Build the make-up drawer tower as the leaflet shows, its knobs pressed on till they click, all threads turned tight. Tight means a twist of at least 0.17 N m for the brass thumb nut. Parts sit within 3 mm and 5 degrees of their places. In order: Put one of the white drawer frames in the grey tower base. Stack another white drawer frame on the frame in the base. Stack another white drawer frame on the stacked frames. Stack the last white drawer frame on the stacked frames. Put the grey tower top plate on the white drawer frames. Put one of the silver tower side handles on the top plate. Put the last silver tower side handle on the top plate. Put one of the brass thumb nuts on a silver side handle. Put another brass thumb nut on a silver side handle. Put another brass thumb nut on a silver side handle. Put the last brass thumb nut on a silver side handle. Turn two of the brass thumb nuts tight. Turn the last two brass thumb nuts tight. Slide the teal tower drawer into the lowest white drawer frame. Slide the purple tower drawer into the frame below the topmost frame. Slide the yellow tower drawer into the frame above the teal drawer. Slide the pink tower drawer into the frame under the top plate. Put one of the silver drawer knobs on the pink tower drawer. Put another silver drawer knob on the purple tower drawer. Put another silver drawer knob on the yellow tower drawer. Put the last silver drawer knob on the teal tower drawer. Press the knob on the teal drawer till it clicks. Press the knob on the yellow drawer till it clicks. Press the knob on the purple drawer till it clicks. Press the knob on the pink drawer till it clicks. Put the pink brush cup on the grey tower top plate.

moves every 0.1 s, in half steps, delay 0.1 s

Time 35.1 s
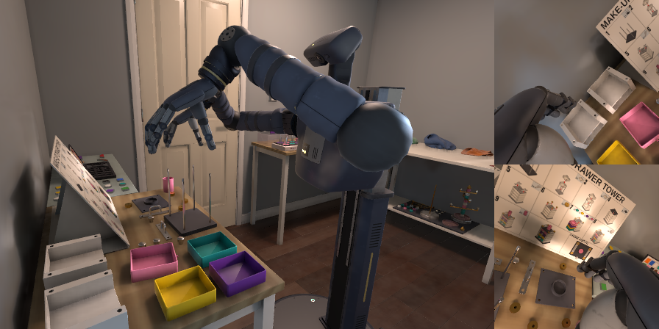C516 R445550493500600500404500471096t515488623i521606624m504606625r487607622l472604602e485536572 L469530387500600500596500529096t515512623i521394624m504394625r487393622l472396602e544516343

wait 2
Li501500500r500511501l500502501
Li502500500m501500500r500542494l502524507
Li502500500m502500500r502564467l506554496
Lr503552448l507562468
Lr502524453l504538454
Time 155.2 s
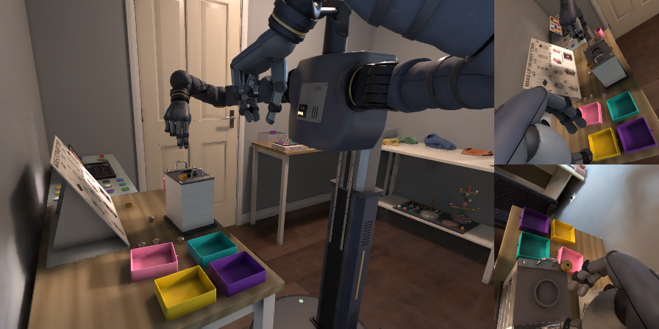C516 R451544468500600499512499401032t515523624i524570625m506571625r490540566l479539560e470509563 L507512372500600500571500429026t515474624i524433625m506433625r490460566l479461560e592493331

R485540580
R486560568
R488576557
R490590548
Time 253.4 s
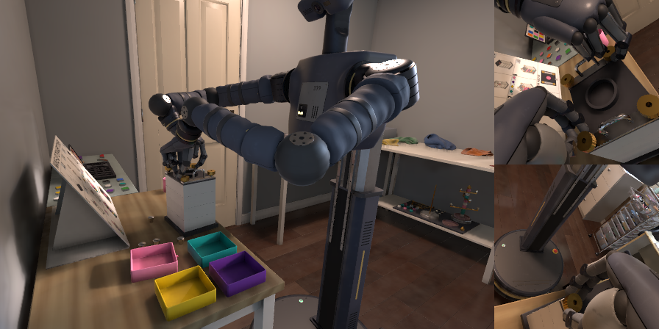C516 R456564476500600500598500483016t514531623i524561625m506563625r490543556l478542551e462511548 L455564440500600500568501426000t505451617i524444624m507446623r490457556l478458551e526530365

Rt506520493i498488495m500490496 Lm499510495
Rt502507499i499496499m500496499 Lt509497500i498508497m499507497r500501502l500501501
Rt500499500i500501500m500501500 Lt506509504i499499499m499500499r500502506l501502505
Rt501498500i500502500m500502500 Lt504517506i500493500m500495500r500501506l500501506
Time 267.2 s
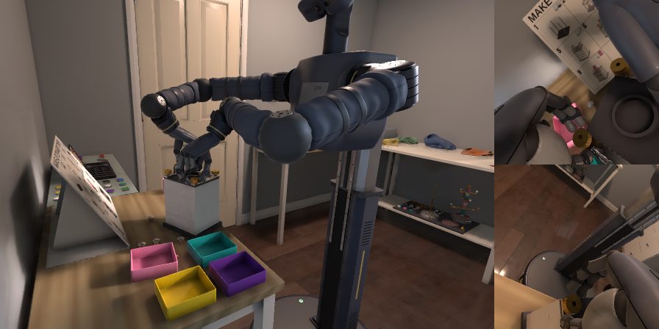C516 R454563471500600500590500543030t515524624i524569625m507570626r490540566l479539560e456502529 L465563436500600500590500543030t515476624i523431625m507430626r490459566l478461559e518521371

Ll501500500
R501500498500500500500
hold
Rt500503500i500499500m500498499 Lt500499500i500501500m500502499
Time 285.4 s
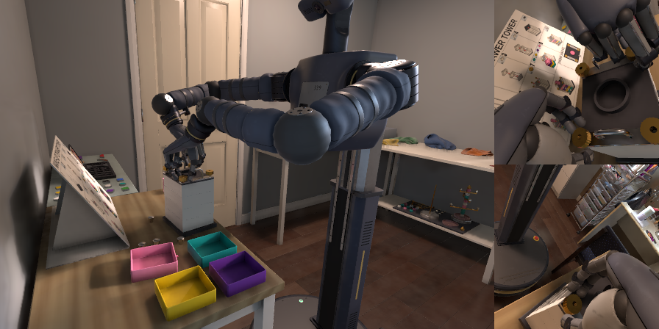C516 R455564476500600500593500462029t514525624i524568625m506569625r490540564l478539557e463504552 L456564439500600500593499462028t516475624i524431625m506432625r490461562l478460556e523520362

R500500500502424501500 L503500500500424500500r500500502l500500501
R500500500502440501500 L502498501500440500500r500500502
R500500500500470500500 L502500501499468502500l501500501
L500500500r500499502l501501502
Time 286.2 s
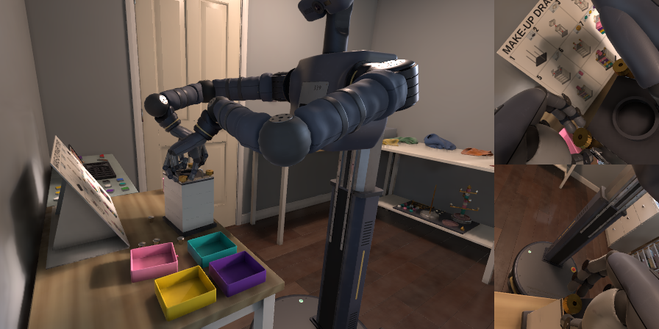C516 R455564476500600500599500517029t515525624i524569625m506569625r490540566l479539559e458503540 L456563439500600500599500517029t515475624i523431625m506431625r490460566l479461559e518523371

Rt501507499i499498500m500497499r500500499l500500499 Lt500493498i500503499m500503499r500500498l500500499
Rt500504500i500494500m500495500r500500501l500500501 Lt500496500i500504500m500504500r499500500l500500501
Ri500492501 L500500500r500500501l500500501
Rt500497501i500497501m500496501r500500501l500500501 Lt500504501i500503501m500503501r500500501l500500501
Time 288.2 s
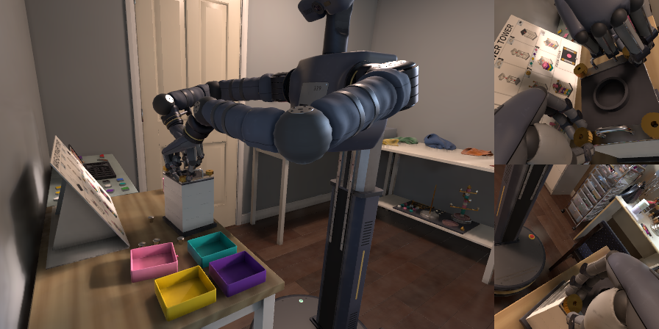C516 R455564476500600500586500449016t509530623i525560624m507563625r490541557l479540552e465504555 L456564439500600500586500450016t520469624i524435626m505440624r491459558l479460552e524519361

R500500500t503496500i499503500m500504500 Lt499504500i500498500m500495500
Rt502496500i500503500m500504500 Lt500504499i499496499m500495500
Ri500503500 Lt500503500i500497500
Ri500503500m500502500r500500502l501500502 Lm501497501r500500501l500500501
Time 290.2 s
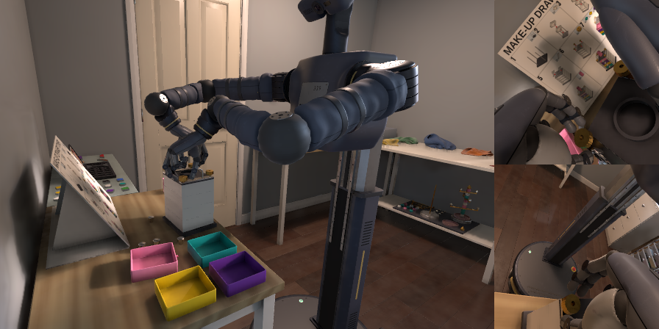C516 R455562476500600500599500517031t515524624i524569625m506570625r491540566l479539560e458503540 L456562439499600500599500517031t515476624i524430625m506430625r490460566l479461559e518522371

R467460494500518500500 L538460507498518499500
R446474490500528500500 L552474511498528499500
R434486483500532500500 L559486516501532498500
R440496470500534500500 L556496529501534498500e514496483
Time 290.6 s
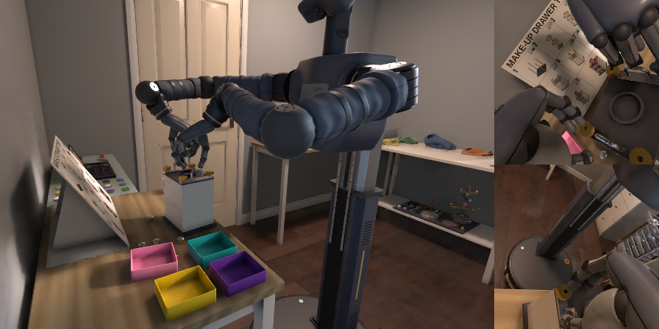C516 R447554475500600500600500502030t515524624i524569625m506569625r491540566l479539560e458500539 L464554441500600500600500502030t515476624i524430625m506430625r490460566l479461559e519518368

R455500451500536500500 L543500545500536500500
R473500445500532500500 L529502554500532500500
R486502450500524500500 L516502551501524498500
R492500465499514502500 L507500536501516498500
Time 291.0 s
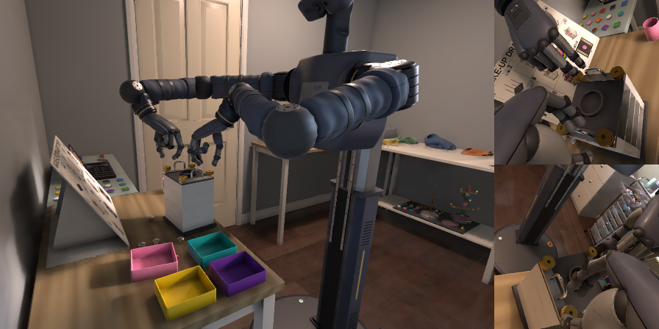C516 R438554465501600500598499478030t515524624i524569625m506569625r491540566l479539560e456500531 L472554450500600500598500479030t515476624i524430625m506430625r490460566l479461559e519518367

R497500485499506502500
hold
hold
hold
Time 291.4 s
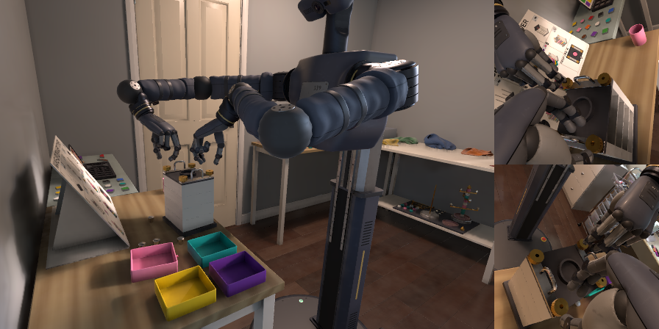C516 R437554462500600500597500474030t515525624i524569625m506569625r491540566l479539560e455500529 L473554453500600500596500474030t515476624i524430625m506430625r490460566l479461559e518518369

R502520501 L503520500
R503538500 L503538500
R503542500 L503542500
R500534500 L501534498
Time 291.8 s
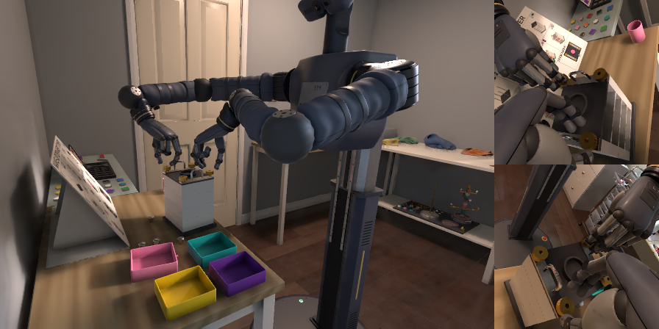C516 R438559462500600500597500474030t515525624i524569625m506569625r491540566l479539560e455502529 L473559453500600500597500474030t515476624i524430625m506430625r490460566l479461559e519521369

R500520500 L500520500
hold
hold
hold
Rt500502500i499498500m500499500 Lt500498500i500501500m500502500
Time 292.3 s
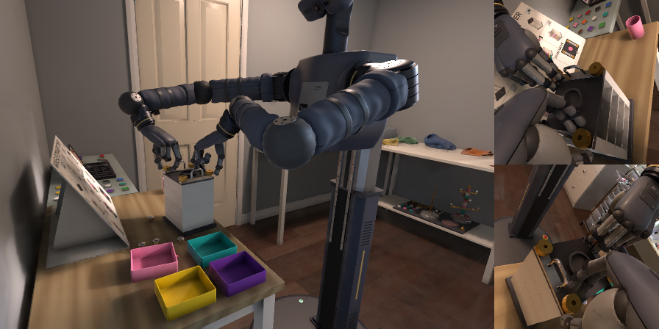C516 R438563462500600500597500474030t515525624i524569625m506569625r491540566l479539560e456505528 L473563453500600500597500474030t515476624i524430625m506430625r490460566l479461559e520524369

Rt501507499i499496499m500497499r499501499l500500498 Lt500494499i500503499m500504499r500499499l500499499
Rt500502500i500499500m500499500r499500500l501500500 Lt500499500i500501500m500501500r500499500l500499500
Rt501505499i500497499m500497499r500500499l500500499 Lt500495499i500503500m500503499r500500499l500499499
Rt501507498i500496499m500496499r500500497l501500497 Lt500498500i500503500m500504500r500500501l500500501
Rt501509498l501500497 Li500504500
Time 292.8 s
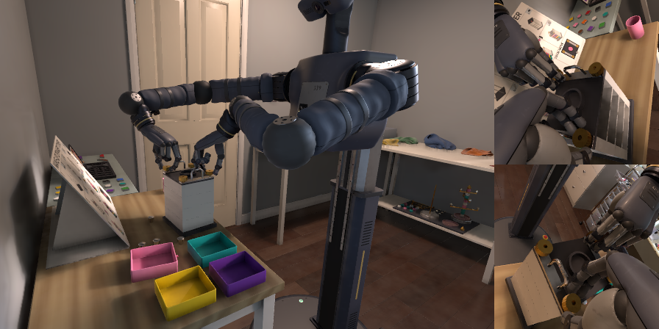C516 R438563462500600500597500474023t515528624i524566625m506566625r490540565l479539559e456505528 L473563453500600500597500474024t515472624i524433625m506433625r490460565l478460559e520524369

Rm500497499r500500497l501501497 Lt500501500i500499500m500499500
Rt500509498i499497500m500497500r500500497l501501498 Lt500496499i500501499m500500499r500500499l501500499
Ri499496500l500500498 Lr500500497l501500497
Rr500500497l500500498 Lt501495499
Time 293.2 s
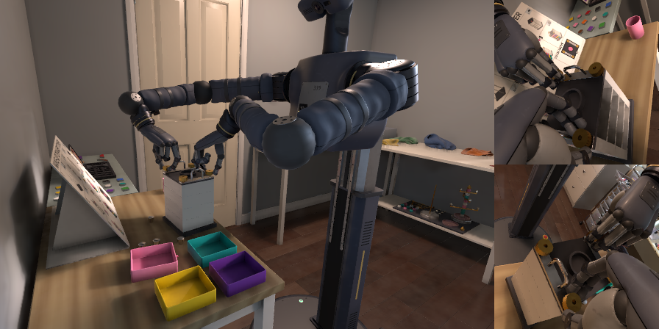C516 R437563462500600500597500474019t515530624i523564625m506564624r490540561l479540555e456505528 L473563453500600500597500474021t515471624i524435625m506435624r490460565l479461559e520524369

Rt501510498i500496499m500497499l500500498 Lt501497499r500500497l501500497
Ri500496499r500501497l500501498 Lt501496499r500500497
R502500501500524500500l500501498e503492522 L500500500500524500500m500501500l500500498
R502500501500566500500 L502500501500566500500i499501500r500500497l500500498e516472464
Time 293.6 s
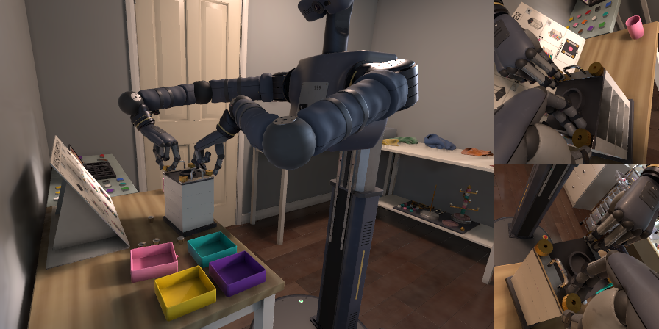C516 R438563462500600500596500473018t515530624i524563625m506563624r490541558l479540552e456505528 L473563453500600500596500472020t515471623i524435624m506436624r490460561l479461556e520524369

R500500500500592500500r500501499l500501499 L502500501500592500500t500495499i499502500l500499498e516450454
R500500500498594499500 L500498500500592500500t499495499m500502500r500499498l500499498
R500500500498588499500 L498498499502586501500t499493498i500503499m500503499r500499498l500499498
R500500500500584500500t502510497r499501499 L498498499503584500500i500504499
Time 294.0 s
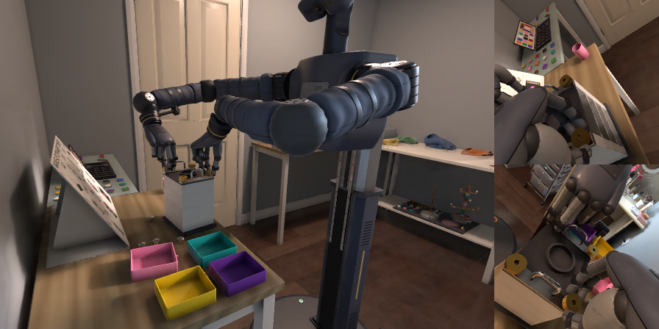C516 R437563462500600500562500421018t514530624i524563625m507563624r490542557l478541551e459503543 L474563453500600499562499422019t516470623i523435625m506436625r490459559l479460553e522516362

R500500500500584500500e525478558 L500498500503584500500r500499498l500499498
R500500500500582500500 L499498502500584500500t499492499m500504499
R500500500497578500500e520470539 L499498502500580500500l500499499
R500500500497572500500 L500498503500574500500t498492498r499499499
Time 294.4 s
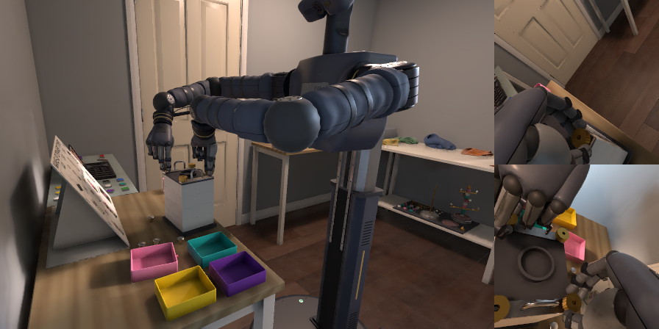C516 R438563462500600501507501400018t515531624i524563625m507564624r490542556l478542551e464500555 L473563453500600499507499400018t516469624i524436624m506437624r490458557l478459551e520515365

R500500500500564500500t502507498i499497499r500501500 L502500501502566501500t499493498m500503499
R500500500501546498500t501502500i500499500m500499500r500501500 L502500501500546500500t500498499i500501500m500501499r500499500
R500500500500520500500t500499500i500501500m500501500r500499500 Lt500501500i500499500m500499500r501501501
R500500500500482500500t500498500i500502500m500502500r500499500 L500500500500482500500t500502500i500497500m500497500
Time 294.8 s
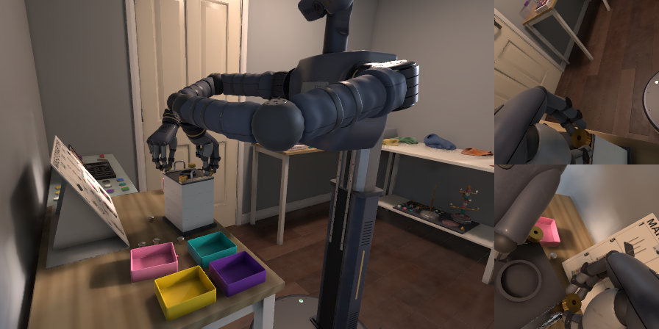C516 R438563462500600500468500405019t515530624i524564625m507564625r490543556l478542551e467495559 L473563453500600500468500405019t516470624i524436625m506437624r490458556l478458551e515516373

R500500500500450500500t500498500i500503500m500503500 L501500498500450500500
R498500499500434500500e491532483 L501500498500434500500i500499500
R500500497500426500500e487550474 L501500498500426500500i500501500
R501500498500420500500t500498500i500501500r500499502l500499503e481552459 L500500500500420500500
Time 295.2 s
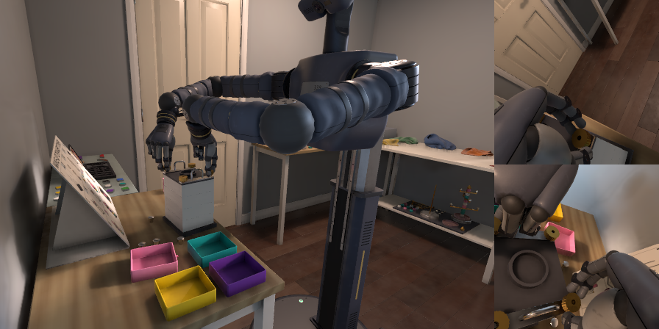C516 R437563462500600500503500400024t514528624i524567625m507567625r490542556l478542551e466498558 L473562453500600500504500400023t516472624i524434624m506434625r491459557l478458551e518516368

R500500500500416500500m500501500r500499506 L502500501500418500500t500501500r500500502l500501501e520494472
R500500500500414500500i500501500 L503498500500414500500i500499500m500499500r499501502l500500503e522538489
R501500498499410502500t501499500l501498503 L503500500500410500500l501502505e521584512
R501500498499404502500t501504500i500496500m500496500r500500505l501498506 L500500497500404500500t499497500i500502501m500503501r499501508l501502508e511586532
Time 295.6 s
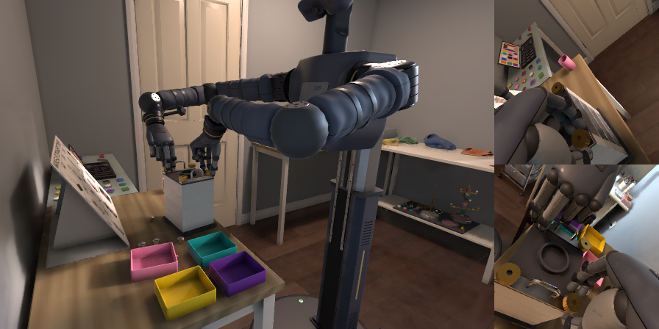C516 R438563462500600500560500420026t514526624i524567625m507568625r490541561l478541554e461506548 L474563453500600500560499420024t516473624i524434624m506433625r490459559l478459553e523517362

R500500500502396501500l501499505 L498500499500394500500i500502501l501502506
R500500500502414501500 L498500499499412502500
R498498499500454500500i500501500m500501500 L500500500499454502500i500500499m500500499r500499501
R500500500502512501500t500506498i499499499m500500499r500500498l500501498 L500500500500510500500t501493498i500501499m500501498r500499498l500500498
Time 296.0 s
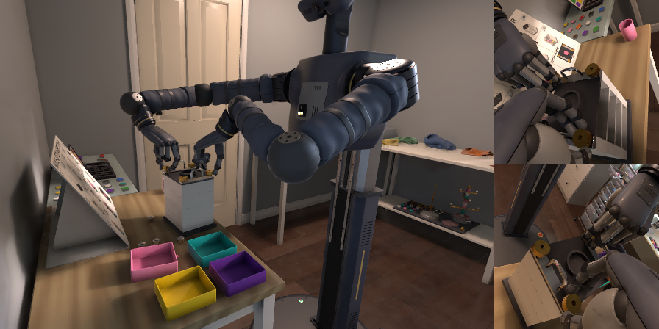C516 R438563462500600499596499472021t516528624i524564625m507564625r490541566l479539559e456507530 L473562453500600500596500472021t515471624i524435626m506436626r490460566l479461560e523530370

R500500500502568501500t500510497i499497499m499498499r500500497l501500497 L502502501498566499500t502491498i499502499m500502498r500500497
R500500503502598501500l501500497e521500589 L500500500498598499500t501493498m500502499r500500497l501500497
R500500503500602500500t502510497i500496499m500497499r500500497l501500498 L499498502500602500500r500500497l501499497e505454465
R502500501498598499500t503509498i499495499m500497499r500500497l500500498 L499498502502598501500t499493498i500504499m500502499r500500497
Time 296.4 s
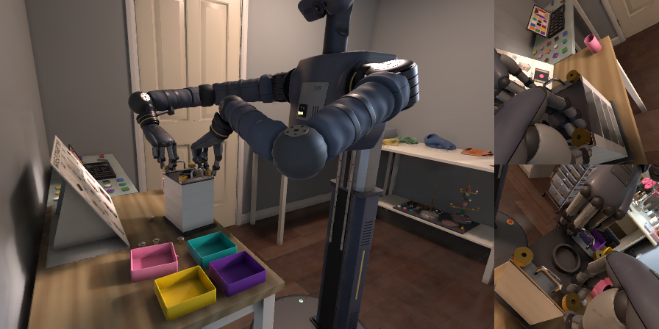C516 R437563462500600500572501431019t513530623i523564625m506563624r490540563l479539557e458508539 L474563453501600499572499431019t516470624i523435625m506436624r490460563l479461557e524527365

R502498501498596499500l500500498 L500500500502596501500t499492498r500500497l500500498
R502498501500596500500t504509498i499495499r500500497l500500498e530478568 L500500500501594498500t499491498i500505499m500503499r500500497l500500498
R502498501499590502500l500501498 L500498500501590498500l500500498
R503498500499582502500i499494498m500497499r500501497l500501498 L500498503500582500500m500504499r500499497l500499498e466488542
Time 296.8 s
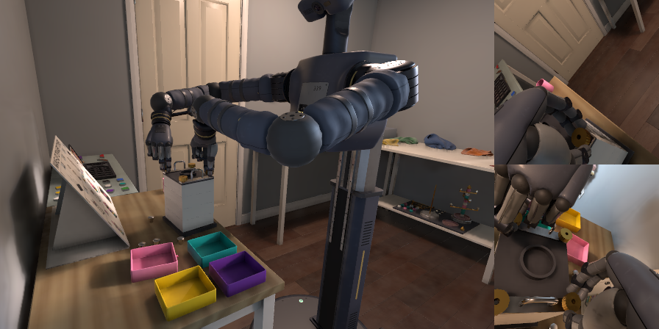C516 R437563462500600501511501401018t514531623i523564625m506563624r490540560l479539554e465505555 L473563453500600499512499401018t515469624i524436625m506436624r490460559l479460554e521521365

R503498500497572500500 L500498503502572501500l500499498
R503498500497546500500r500501498l500501498 L502498501502546501500t500490497
hold
Rt503508499i499495499m500498500r500501499 Lr500499499l500499499
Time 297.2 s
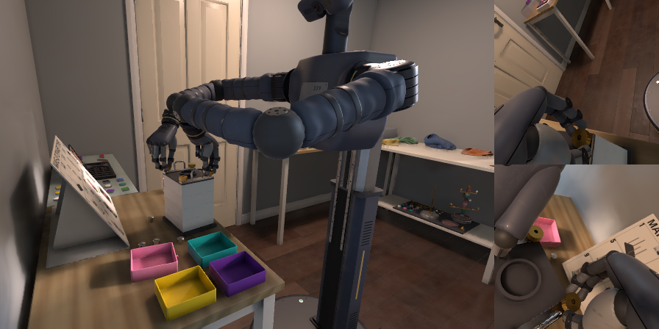C516 R437563462500600499470500405018t514530624i523564625m506563624r490541557l478541552e468502560 L473563453500600500470500405018t515470624i524436625m506437624r490459557l478459552e516520373

Rt503506499i500496499m500499500 L502498501500500500500
Rr499501499
Rt503505499i500497500r500501500 Lt500493498i499503499m500503499
R503500500500504500500t501502500i499499500m500499500r501500500 L502500501500504500500t500497500i500501500m500501500
Rt500499500i499501500m500501500r500499500 Lt500501500i500499500m500499500
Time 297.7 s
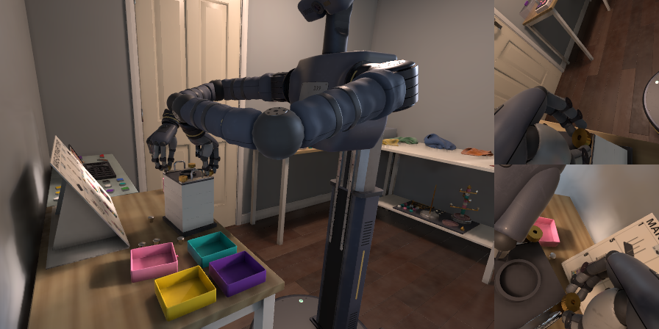C516 R437563462500600499470500405019t514530624i524564625m506563624r490542556l478541551e468502561 L473563453500600500469500405018t515470624i524436625m506437624r490458556l478458551e515520374

R503500500502478501500t500498500i499502500m500502500 L502500501500476500500t500502500i500498500m500497500
R500502500503444500500t500497500i500503500m500503500 L501500498500444500500i500497500
R500500500500426500500t500498500 L502500497500426500500i500498500e530496453
R500498497498416499500e485540465 L501500498500418500500
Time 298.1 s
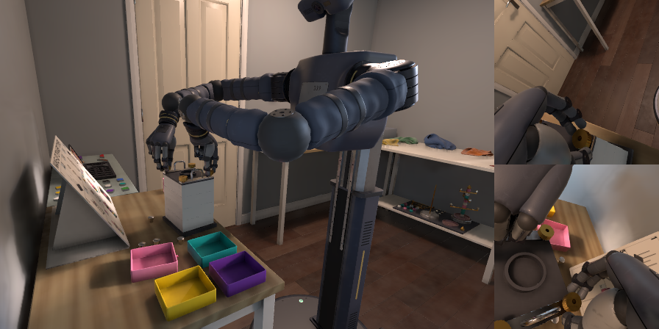C516 R437563462500600501493501400024t514527624i523567625m506565625r490541556l478541551e467502559 L473563453500600500494500400023t515472624i524434625m506434624r490458556l478458551e518521370

R501498498500410500500t501499500m500501500r500500502l500500503 L500500500500410500500t500501500m500499500r500500503l500500502e527502466
R502502501500404500500m500501500r500499506l500499503 L502500501500404500500t500502500i500499500r500501504l501502505e530548488
R498500499499400502500m500502500l501497504 L502500501500400500500m500498501r500503505l500501503e527584514
R500500497499396502500t500501500i500499500m500501501r500499507l501498506 L500500497500394500500t500497500i500503500m501503501r500501507l501502506e513576531
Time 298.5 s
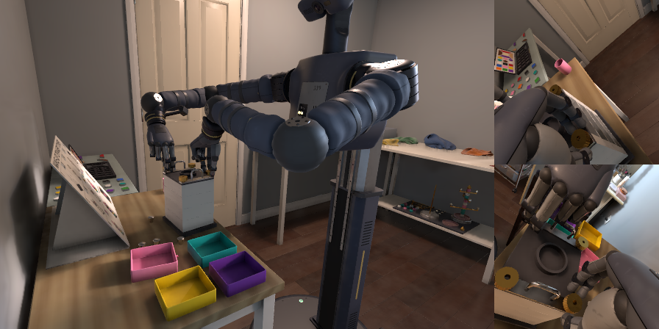C516 R438563462500600500556500417026t515526624i523568625m506567625r490541560l478540554e462509549 L474563454500600500556500417025t515473624i524433625m506433624r490459560l478460554e524523364

R501498498500390500500t501506499i500497499m500498500r500500504 L500500497500390500500
R500498500502408501500t500502500i500497500m500498500r500500503 L500498500499408502500t500496500m500504500
R499500502502450501500t500502500i500499500m500499500 L499498502499448502500i499500500m500501499
R499500502502506501500t499506499i500499500m500499500r500500499l500501500 L500500500500504500500t501494498i499501499m500502498r500500499l500500499
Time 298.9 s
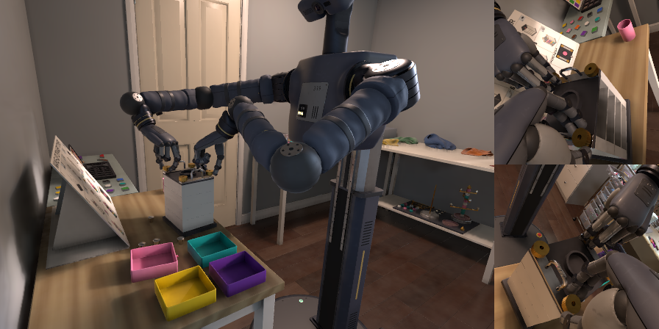C516 R438563462501600499596499472023t516527624i523565625m506566625r490540566l479539559e457510530 L474563453500600500596500471021t515471624i524435625m506436626r490460566l479461559e524535371

R500500500502562501500t500510498i500497499m500497499r500500497l501500497 L500500500498562499500t501490497i499503499m500504498r500500497l500500497
R500500500502596501500t501511497i500496499m500496498l501500497 L500500500498596499500l501500497
R500500503500604500500t501511497i500495499m500496499r500500497l501500497e528496597 L500498500500604500500i500505499r500500497e503450461
R502500501500602500500r500500497l501500498 L500498500502602501500m500504499r500500497l501499498e488434473
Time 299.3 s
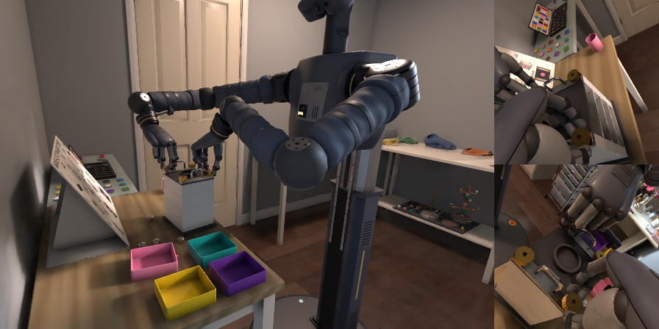C516 R437563462500600500573500432018t514530624i524564625m506563624r490540563l479539557e459511538 L474563453501600499573499432019t516470624i523435625m506436624r490460563l479461556e525532367

R502500501500598500500i499495499l500500498 L500498500502598501500l500500498e476434491
R503500500499596502500t503510498i499494499m500496499r500500497l500500498 L500498500501596498500t500491498r500500497l500500498
R502498501499590502500l500500498 L500498500501590498500m500505499r500500497l500500498
R502498501497584500500r500501497l500501498 L502498501501584498500
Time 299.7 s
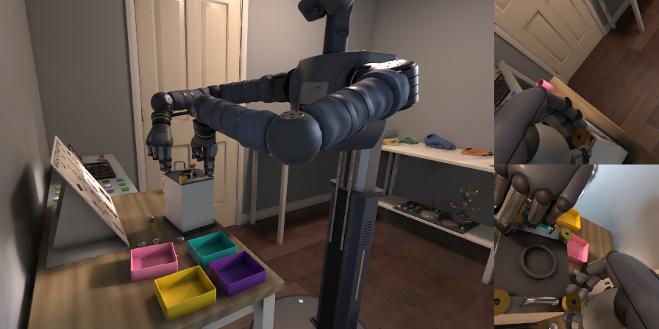C516 R437563462500600501511501401018t514531624i524563625m506563624r490540560l479539554e465508555 L473563453500600499511499401018t516470624i524436625m506436625r491460560l479461554e521521365

R501500498498574499500t502507498i499496499m500498499r500500499 L502498501502574501500t500493498i499503499m500503499
R501500498498550499500t500502500i500499500m500499500r500500501l500500501 L502498501502550501500t500498500i500501500m500501500r500500501l500500501
R501500498500518500500t500499500i500501500m500501500 L502500501500518500500t500501500i500499500m500499500
R501500498502474501500t500498500i500502500m500503500 L501500498500474500500t500502500i500497500m500497500e511496480
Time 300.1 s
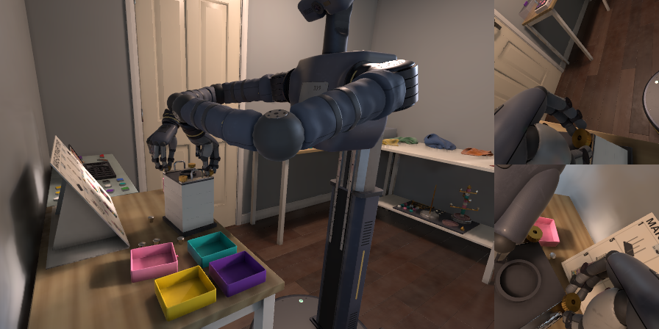C516 R437563462500600499468499405019t513530624i524564626m506563625r490540559l479540553e468506561 L473563454500600500468500405020t516471624i524436625m506437625r491460559l479460553e516521374

R501500498502440501500t500497500i500503500m500503500 L501500498500438500500
R500500500500422500500 L501500498500422500500i500499500
R500500500498414499500i500502500e481528459 L501500498500414500500t500501500m500498500r500500502l500500502
R500500500500408500500t501499500m500501500r500500502l500500502 L500500500500408500500i500499500e529512467
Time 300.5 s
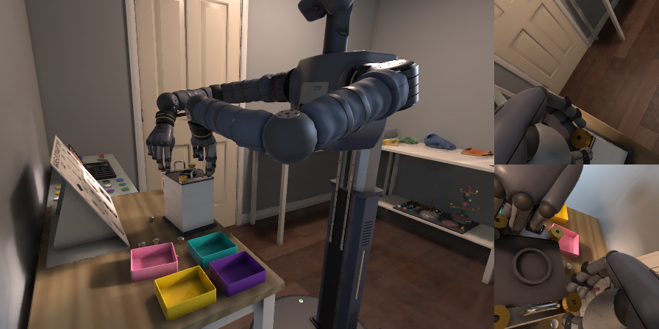C516 R438563462500600500511500401025t513527624i524567626m506566625r490540560l479539554e467507558 L473563453500600500511500401024t515473624i524434625m506434625r491460560l479460554e520521368

R501500498500402500500t501499500r500500504 L502500501500404500500t500502500e531558494
R500498497500398500500t501502500i499498500l500500505 L502500501500400500500t499500500m500501500r499500505l500501504e527586521
R500500497500394500500r500500504 L500500497500394500500t500496500i500503500m500504500
R500500500502390501500t501507499i499497499m500498500r500500502l501500502 L501500498500388500500
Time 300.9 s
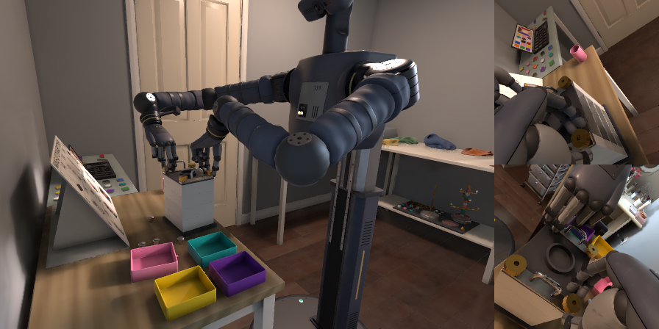C516 R438563462500600500574499432025t514527624i524567626m506567625r490540563l478539558e461511544 L474563453501600500573499432026t515474624i524433625m506433625r490460564l478461558e526530366

R500498500500416500500t501511498i500495499m500496499r500501498l501501498 L500498500499414502500
R500500500500460500500t501512497i500495499m500495499r500500497 L499498502499458502500t500499500i500499501m500501500
Rt501511497i500496499m500496499 L500500500t501494499i499500500m500502499r500500499l501499499
Rt500511497i499496499m500497499r500500497l500500498 Lt501490497i499502499m500504498r500500497l501499497
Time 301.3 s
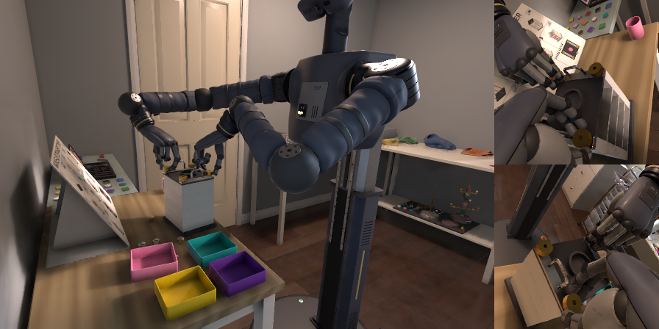C516 R437563462501600499597499474018t516530624i524563625m506564624r491540562l479540557e457512528 L473563453500600500597500474022t515472625i524434625m506436625r490460566l478461559e524536373

Ri499496499m500497499l500500498
Rr500500497l500500498 Lt501493498m500502499r500500497
Rr499500497l500501498 Lt501492498m499503499r500500497l501500498
R501500498502528501500l500501498 L500500500500528500500t501490498i500503500l501499498
R501500498502574501500r500501498l500501498e513500567 L500500500500574500500r500500497l500500498
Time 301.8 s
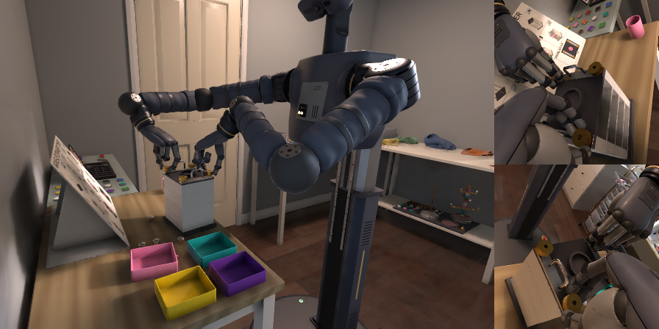C516 R438563462501600499597499474018t516530624i523563625m506563624r490540559l479540554e457512528 L473563453500600500597500474019t515470624i523435625m506437624r490460562l479460556e524536373

R500500500500604503500l500501498 L500500500500602500500t501489497i500504499m500504499r500499497l500500498
R500500500499610502500 L500500503500610500500t500490497l500500498e497444462
R500500500500606500500r499501499 L500500503501606498500t500490497i500505499m500505499r500499497l500499498e480424477
R500500500500600500500 L500500500501600498500l500499498
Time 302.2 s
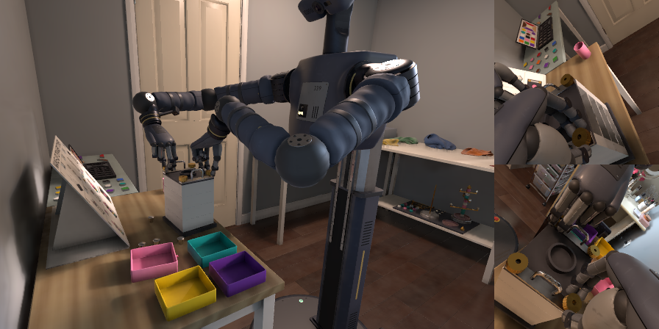C516 R438563462500600500562500421018t515530624i523563625m506563624r490541557l478542552e461512545 L473563453500600499562499421018t515469624i523435625m506437625r490459559l479460553e525529365

R500500500500594500500 L500498500503594500500t501489497r500499498
R500500500497588500500r500502499 L502500501503588500500
R500500500497582500500e518482535 L502500501501584498500
R500498500498564499500t501505499i500498500m500499500r500501500 L503500502500566500500t500495499i500502499m500502499
